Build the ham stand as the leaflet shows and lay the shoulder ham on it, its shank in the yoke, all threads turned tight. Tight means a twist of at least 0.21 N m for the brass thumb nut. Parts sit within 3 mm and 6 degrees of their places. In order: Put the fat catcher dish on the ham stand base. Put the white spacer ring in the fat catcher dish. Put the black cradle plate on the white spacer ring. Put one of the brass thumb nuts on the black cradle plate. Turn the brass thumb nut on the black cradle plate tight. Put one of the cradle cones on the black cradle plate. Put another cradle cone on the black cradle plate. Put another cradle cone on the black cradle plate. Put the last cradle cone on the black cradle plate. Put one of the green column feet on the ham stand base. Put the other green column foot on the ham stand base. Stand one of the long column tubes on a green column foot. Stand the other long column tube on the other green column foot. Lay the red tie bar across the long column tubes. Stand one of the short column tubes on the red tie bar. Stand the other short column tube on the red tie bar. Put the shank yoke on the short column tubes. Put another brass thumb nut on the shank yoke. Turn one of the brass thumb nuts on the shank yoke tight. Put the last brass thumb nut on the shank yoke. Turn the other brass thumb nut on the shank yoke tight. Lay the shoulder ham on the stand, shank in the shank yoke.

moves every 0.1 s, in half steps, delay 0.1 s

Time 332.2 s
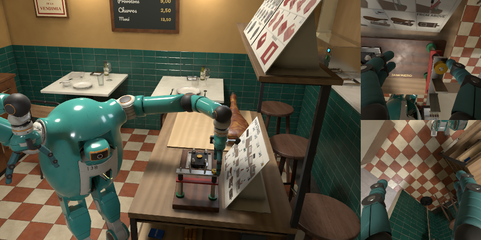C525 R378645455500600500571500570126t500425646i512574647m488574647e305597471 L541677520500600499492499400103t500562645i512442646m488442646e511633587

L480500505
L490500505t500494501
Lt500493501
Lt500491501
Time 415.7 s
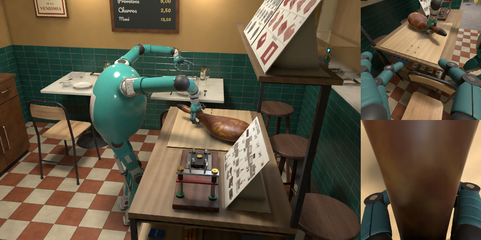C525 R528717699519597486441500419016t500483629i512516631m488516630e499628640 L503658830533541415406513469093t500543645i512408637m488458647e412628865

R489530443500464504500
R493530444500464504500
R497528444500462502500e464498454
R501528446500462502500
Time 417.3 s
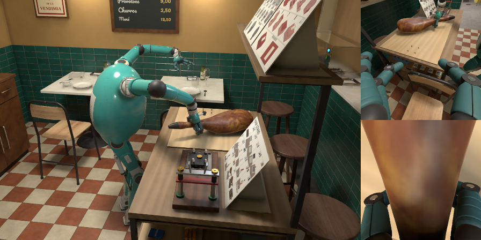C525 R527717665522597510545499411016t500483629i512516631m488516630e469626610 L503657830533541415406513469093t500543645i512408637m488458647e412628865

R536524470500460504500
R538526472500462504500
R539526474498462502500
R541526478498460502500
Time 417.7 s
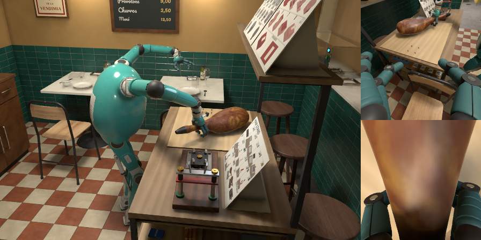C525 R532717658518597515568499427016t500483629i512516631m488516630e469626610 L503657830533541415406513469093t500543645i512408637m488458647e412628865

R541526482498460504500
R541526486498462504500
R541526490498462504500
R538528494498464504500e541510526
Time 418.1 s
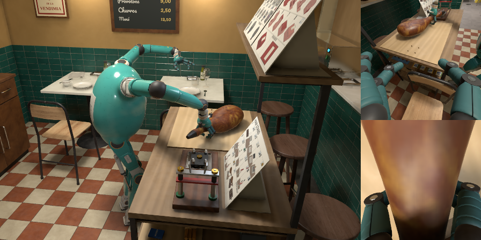C525 R540717653513597519585499448016t500483629i512516631m488516630e473628612 L503657830533541415406513469093t500543645i512408637m488458647e412628865

R530528500500472504500e539510522
R522526505500480502500e531506518
R510520509498488504500
R503506512
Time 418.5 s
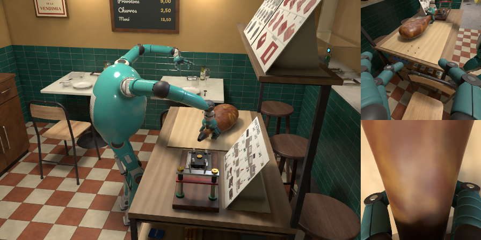C525 R545717650509597521593499463016t500483629i512516631m488516630e477628615 L503658830533541415406513469093t500543645i512408637m488458647e412628865

R501498514
R497498510
R496498504
R496496500
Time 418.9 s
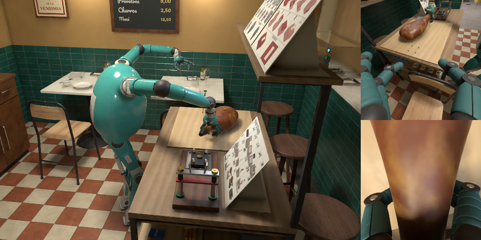C525 R545712653508598519594499465016t500483629i512516631m488516630e476627615 L503657831533541415406513469093t500543645i512408637m488458647e412628865

R496488500
R496482502
R498486504
R500496502
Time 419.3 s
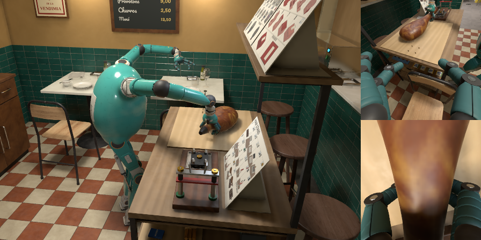C525 R544709653508598520594500465016t500483629i512516631m488516630e475626614 L504657830533541415406513470093t500543645i512408637m488458647e412628865

hold
Ri500499499
R500500502
R502500506 B500499499
R503502512500498500500i500499498 B500499496
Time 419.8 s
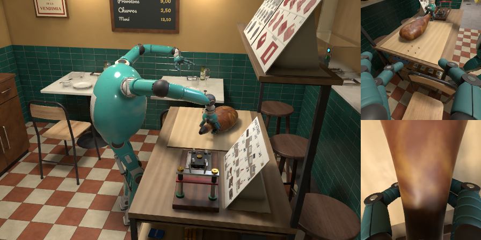C525 R544709653508598521594500465016t500483629i512517631m488516630e475626614 L504657830533541415406513470093t500543645i512408637m488458647e412628865

R507502520 B499498494
R511500527500496500500 B499497491
R512500535500494500500 B499495489
R514500541500494500500 B498494487
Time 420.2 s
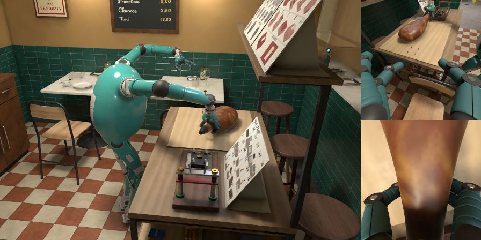C525 R544709653508598521594500465016t500483629i512517631m488516630e475626613 L506657826531541414405513472093t500543645i512408637m488458647e416628863

R517500547500494500500 B498494485
R519498551500492498500 B498494483
R519500557500492498500 B498493481
R521500563500492500500i500498499 B497492479
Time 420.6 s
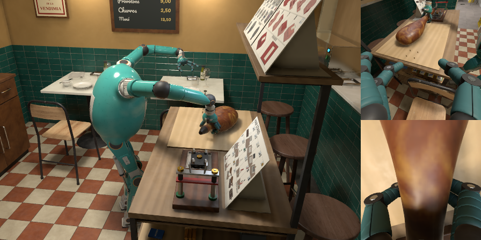C525 R544709653508597521594500465016t500483629i512517631m488516630e476627611 L511657817527541413404513477093t500543645i512408637m488458647e423628859

R522498565500490500500e538498534 B497491478
R524498567500490500500e540496538 B497491478
R524500569500490500500 B497491477
R524500571500490500500 B497491476
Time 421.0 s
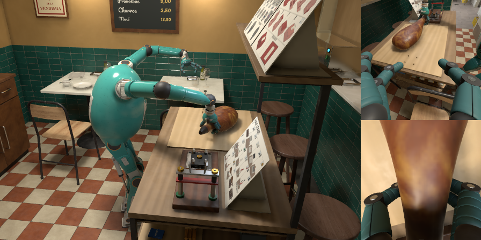C525 R544709653508597521594500465016t500483629i512516631m488516630e476627609 L517657806521541411402513483093t500543645i512408637m488458647e431628853

R524500571500490498500 B498491476
R522498569500490498500 B498491477
R522498569500490500500 B497491477
R522498567500490500500 B497491478
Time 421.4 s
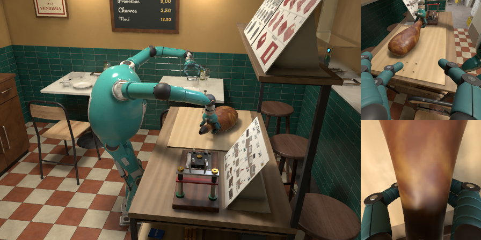C525 R544709653508597521594500465016t500483629i512516631m488516630e476629608 L522657793514541410401513490093t500543645i512408637m488458647e440628847

R521498563500490500500 B497492479
R519498561500492500500e532498540 B498493480
R519498555500492500500 B498493482
R517498549500492498500 B498493484
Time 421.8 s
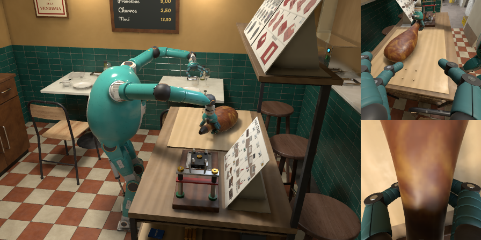C525 R544709653507598521594501465016t500483629i512516631m488516630e476629608 L526657782509541409401513496093t500543645i512408637m488458647e447628841

R514498545500494498500 B498494486
R512498537500496500500 B498496488
R510498531500496500500 B499497490
R507498524 B499497492
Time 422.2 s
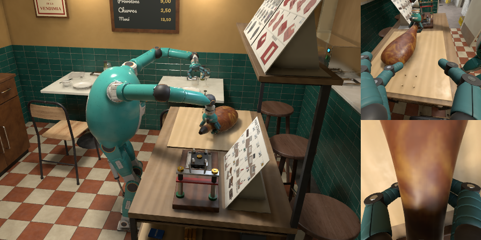C525 R544709653508597521593500464016t500483629i512516631m488516630e476630608 L528657775505541409401513500093t500543645i512408637m488458647e451628837

R505498516 B500498495
R502498508500498500500i500497498
hold
hold
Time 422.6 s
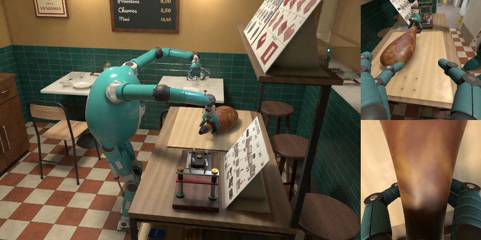C525 R544709653507597521593501464016t500483629i512516631m488516630e476630608 L528657774505541409401513501093t500543645i512408637m488458647e452628836

hold
hold
R506498508490506503500
R511494515479510509500
R511482517480506507500
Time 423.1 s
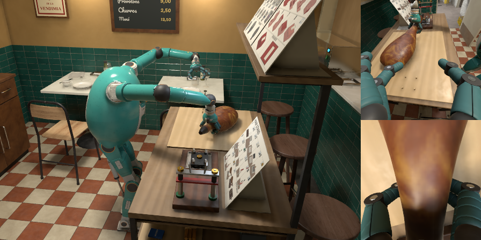C525 R545709654506598516592501462016t500483629i512515630m488516630e479630613 L528657774505541409401513501093t500543645i512408637m488458647e452628836

R507468514486502503500
R507458516490500501500i500499498
R509450517490498501500
R507446516490498501500i500494493
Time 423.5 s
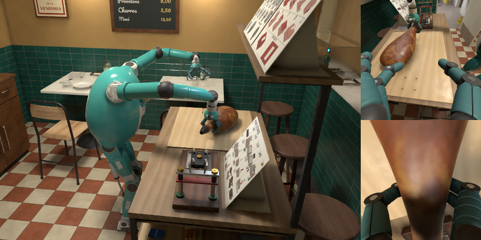C525 R545706654501600505591501459018t500483629i512520635m488516630e481627618 L529657773505541409401513501093t500543645i512408637m488458647e452628836

R505450516492500500500i500492492
R501464516i500492491
R495476514498502496500i500491490
R485482517500506496500i500491490
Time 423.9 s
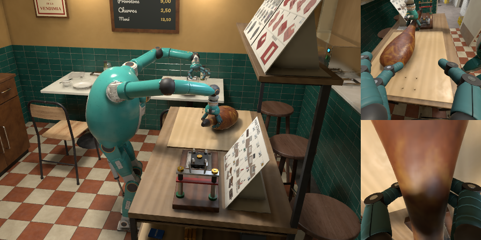C525 R545701655498600500591502459018t500483629i512520634m488516630e482625621 L528657774505541409401513501093t500543645i512408637m488458647e452628836

R477482523500510496500i500490490
R464482528500514496500i500489489
R458480532502516496500i500489489
R456480536502518496500i500488489e483468489
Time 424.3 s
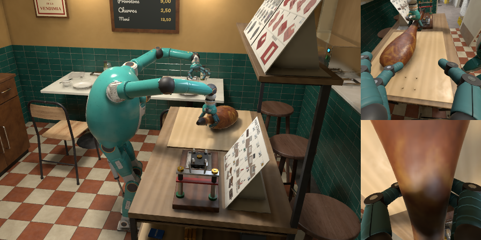C525 R539701659498600499587501451018t500483629i512519633m488516630e480622618 L529657774505541409401513501093t500543645i512408637m488458647e452628836

R456480536502520496500i500489489e484466493
R456482538502520496500i500489489
R458482540502520496500i500489489
R460480542500520496500i500489489
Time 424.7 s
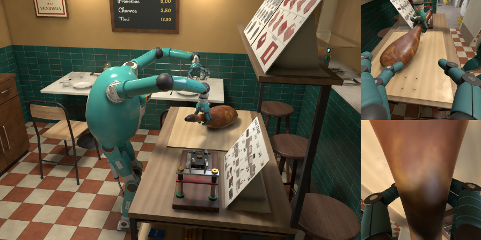C525 R529701666498600500579502439017t500483629i512517631m488516630e478618618 L529657774505541409401513501093t500543645i512408637m488458647e452628836

R460482544500520496500
R462482544502518496500i500490489
R463482546502520496500
R467480548502520494500i500490489
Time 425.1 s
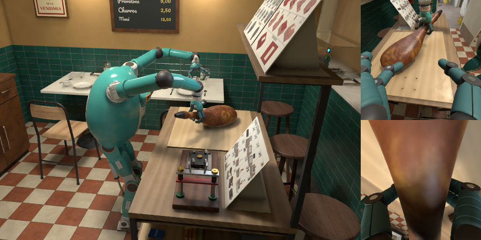C525 R520701673498600500569501428016t500483629i512516631m488516630e477615620 L529657774505541409401513501093t500543645i512408637m488458647e452628836

R467480548500520494500
R469482550500520496500
R471482550502518496500e500476528
R475482547502516496500
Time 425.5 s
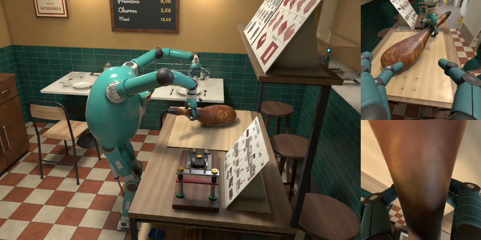C525 R512701683498600499557501418016t500483629i512516631m488516630e478612625 L528657774505541409401513501093t500543645i512408637m488458647e452628836

R482482539500514496500i500491489
R488484529500510496500
R495484520502506494500
R497496510505504488500
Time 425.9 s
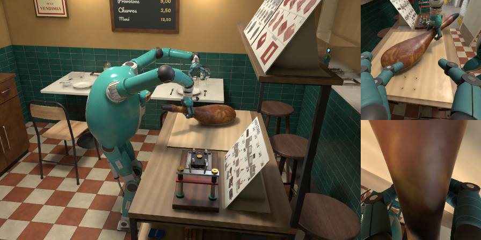C525 R508701689499600500550501413016t500483629i512515630m488516630e479610628 L528658774505541409401513501093t500543645i512408637m488458647e452628836

R498512504507502482500i500492490
R498520500509500478500
R500520500511498479500i500492491
R500518500511498479500
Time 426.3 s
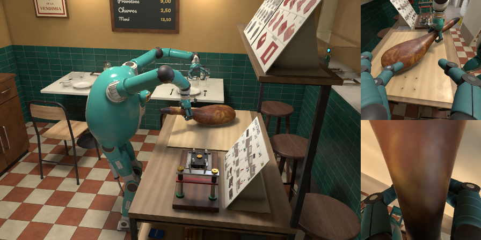C525 R507707689509599505548501412015t500483629i512515630m488516630e478612625 L528657774505541409401513501093t500543645i512408637m488458647e452628836

R500514502509500478500e492494492
R500502504i500493492e494490498
R500498504502498494500i500494494e498494500
Ri500494496
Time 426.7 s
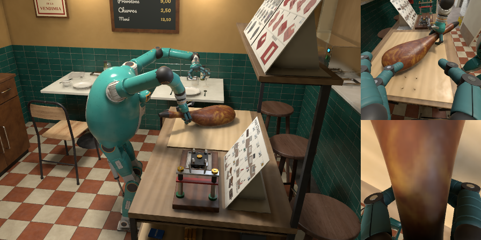C525 R507710690519598511548500412015t500483629i512514627m488516630e478611624 L528657774505541409401513501093t500543645i512408637m488458647e453628836

hold
Ri500495499 L498498504
R508498502 L491516518500496500500
R514502505i500496499 L484534531500490500500
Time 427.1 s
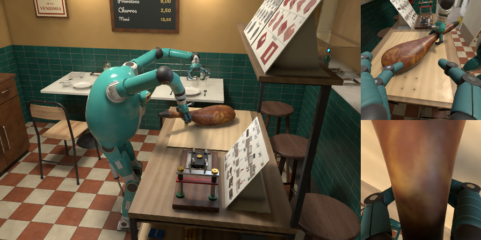C525 R507710690519598511549501413015t500483629i512513627m488516630e478611624 L528658774505541409401513501093t500543645i512408637m488458647e451629837

R512510505498502498500i500497500 L482540539500488500500
R508516504i500499501 L484536535500490498500
R506522502500500500500i500500501 L493522520
R504526498i500501502 L500508506500498500500
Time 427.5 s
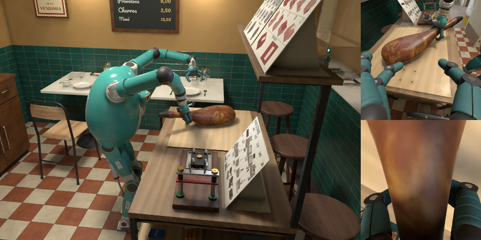C525 R509712691520597511548500412014t500483629i512511628m488516630e479613625 L524666781512541410401514493093t500543645i512408637m488458647e445630841

R504532496i500502502
R502538494i500503502
R502544494i500503501
R504548494i500503501
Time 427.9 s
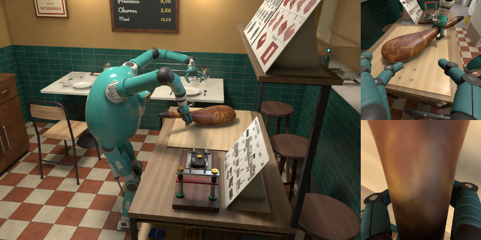C525 R508713691520597511548501412015t500483629i512514630m488516630e480614626 L524667782512541410401513493093t500543645i512408637m488458647e445630841

R508548494
R512546495
R515540491498494502500
R521534485498488502500
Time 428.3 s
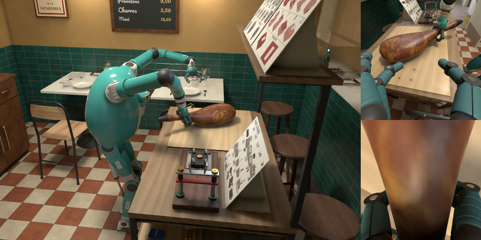C525 R508717690521597512549500413016t500483629i512516630m488516630e480616625 L524667781512541410401513493093t500543645i512408637m488458647e445630841

R527532475498480502500
R532530470498474502500 L506502500
R534530466496470504500 L506514500
R538530464496468504500e499522484 L508528500
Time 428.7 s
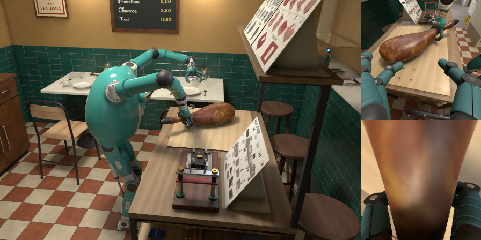C525 R511717686519597515562500422016t500483629i512516630m488516630e479617620 L524667781512541410401514493093t500543645i512408637m488458647e445631841

R540530468498466504500e501524484 L508546500
R540530472498466502500 L506558500
R537532474498466504500 L506574500
R537530478498466504500 L506572500
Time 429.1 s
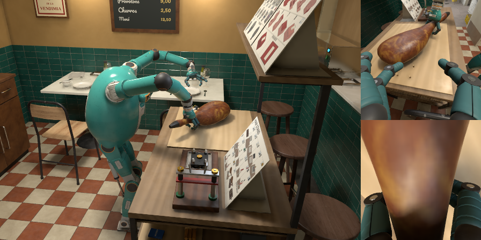C525 R518717680515597518579499439016t500483629i512516630m488516630e477620615 L524678781512541410401513493093t500543645i512408637m488458647e447635841

R539530480498466502500 L506574502
R537532482498466502500 L506570500
R535532484498466502500 L504560498
R535532488498466504500 L504548496
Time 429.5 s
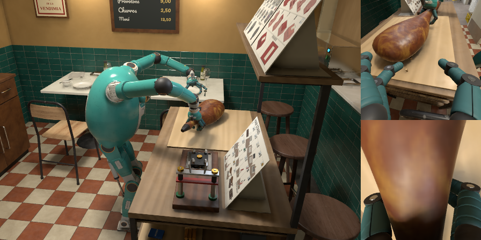C525 R525717677510597521592499461016t500483629i512516630m488516630e478625614 L524693781512541409401513493093t500543645i512408637m488458647e450642840

R535532490498466504500 L506542498
R534532494498466502500 L506542496
R532532496498466502500 L504542496
R530534498500466504500 L504542494
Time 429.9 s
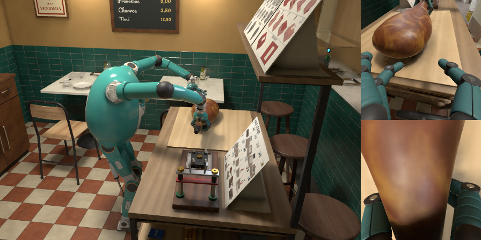C525 R533716675505597522599498485016t500483629i512516630m488516630e481630616 L524702781512541410401514493093t500543645i512408637m488458647e452647839

R530536500500466504500 L504540494
R528538500500468504500 L504542494
R520538501500476504500 L504536496
R510536503500484504500 L504530496
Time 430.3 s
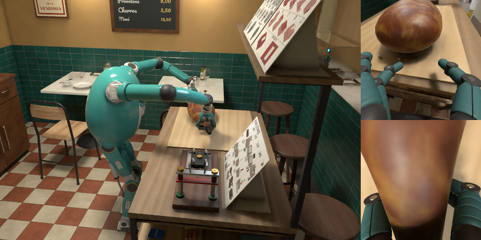C525 R540717675499597523600499508016t500483629i512516630m488516630e484636621 L525711779512541410401514493093t500543645i512408637m488458647e454652838

R502534502 L504516498
R496534502500496502500 L502506500
hold
hold
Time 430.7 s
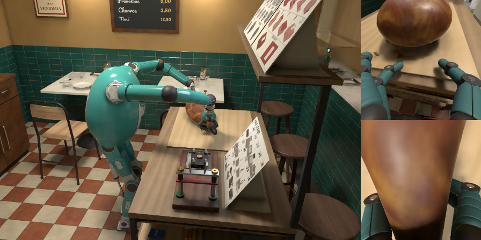C525 R542717675499597522599498513016t500483629i512516630m488516630e485636622 L524713779512541410401514493093t500543645i512408637m488458647e454653837

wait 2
L506500500
L508500500
L506502500
hold
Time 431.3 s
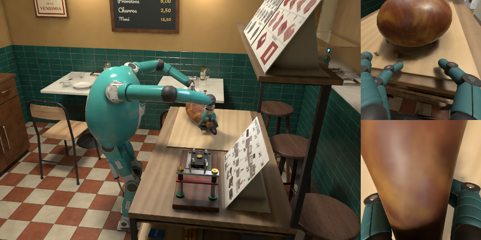C525 R542717675499597522599498514016t500483629i512516630m488516630e485636622 L525713779512541410401514493093t500543645i512408637m488458647e455653837

hold
R494540502 L509498482498498500500
R494546502 L516494463e513490491
R492550502e506520508 L517494449500498500500e517490487
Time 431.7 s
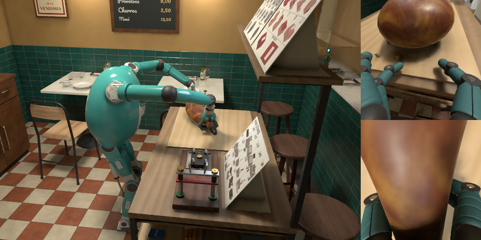C525 R542718675499597522599498513016t500483629i512516630m488516630e485637622 L526713775513540409401514492093t500543645i512408637m488458647e456652836

R492550504 L515498445
R492544506 L513500447
L509502446
L509500454
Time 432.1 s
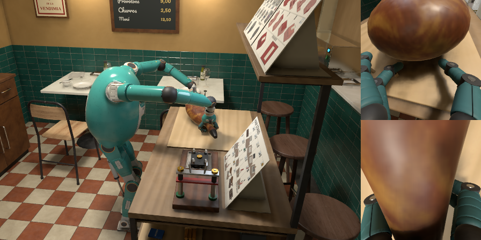C525 R542720674499597523599498513016t500483629i512516630m488516630e485638622 L529712763514541410401514491093t500543645i512408637m488458647e459652833

L508500464
L508502472
L505502478
L505500486
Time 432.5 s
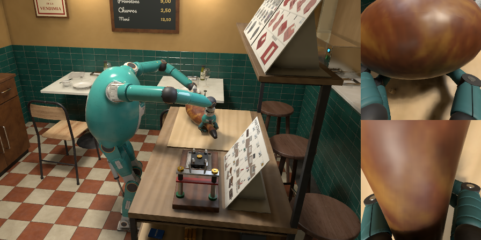C525 R542720674499597524599498513016t500483629i512516630m488516630e485638622 L530712757514541410401514491093t500543645i512407636m488457647e461652831

hold
Li500501502
Li500502503
R489530511 Li500504504m500499500
R489520511 Lt500498499i500508506m500498500
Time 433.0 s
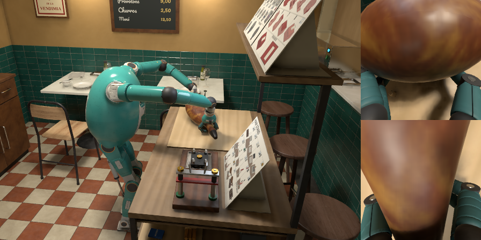C525 R542720674499597524599498513016t500483629i512516630m488516630e484638622 L530712757515540410401514490094t500543646i512405635m488458647e461652831

R489506511 Lt500495497i500505503m500497499
R491494510494500504500
R494484508492500502500 Li500492493m500499500
R496468504488500499500 L499486488i500492493m500501500
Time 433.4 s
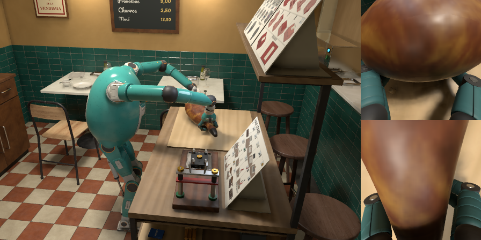C525 R542717676497598522599500514016t500483629i512516630m488516630e485636622 L530714758515540410402514489095t500543644i512407637m488456646e461653832

R498452500484500499500 L499480488
R498448502484500499500 L499478488i500492493
R500440506486498499500 L499476488i500492493m500503501
R497426510486498497500t500504496i500497498 L501466488m500503501
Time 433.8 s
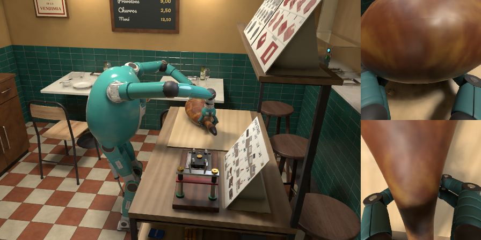C525 R542708675498599510599501514022t500478634i512519633m488516630e485629626 L530714756514541410401513490099t500543644i512398630m488457647e461653832

R495422514488500497500t500506494i500496497e496452530 L499462490
R495436514488500499500t500507493i500496496 L497470490i500498498m500501500
R497446512490498499500t500508493i500495496 L499472490i500498497m500501499
R500444508t500508492i500495496 L501456490m500501498
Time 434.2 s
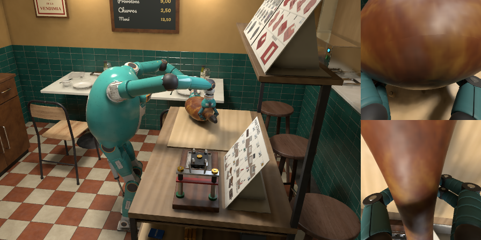C525 R542697676500600500599500515021t500479633i512518632m488516630e484621630 L530712756515541410401513490101t500544643i512393625m488457647e461651832

R498440506t500509491i500495495 L501436490
R496436502i500494495 L499416490
R494438496t500509491 L499416486500504500500
R493444480502504502500i500493495 L504428468500506500500
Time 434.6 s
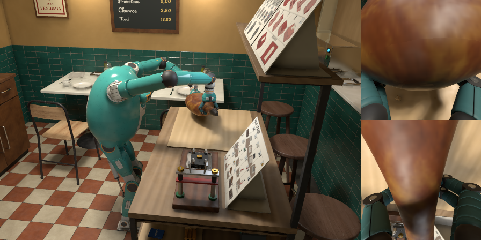C525 R542687675501600499599499515020t500480631i512518631m488516630e483617630 L531702756515541410401513490101t500544643i512393625m488458646e460645833

R494454460502506502500t500509491 L507444448500510500500
R493462442502506502500i500492495 L512450431500510498500
R492462433502506500500t500509491e476482463 L514450423500510498500
R490460431502508500500t500510491 L512450419500512498500
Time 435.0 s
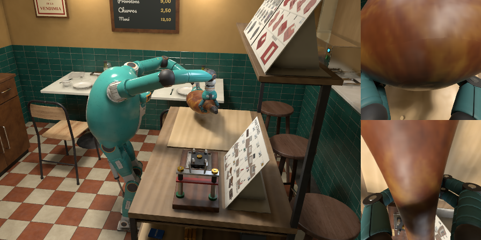C525 R541682664500600499599500510019t500481630i512518631m488516630e479614623 L533697744510541409401512494101t500544643i512393625m488458646e466643827

R490460433502508500500i500491495 L512450421500512498500
R492464435502506500500 L510452422498510498500e543478444
R492464435500506500500t500510491 L512450423500510496500e541472442
R492462435500506500500t500511491i500490495 L512448423500510496500e539472438
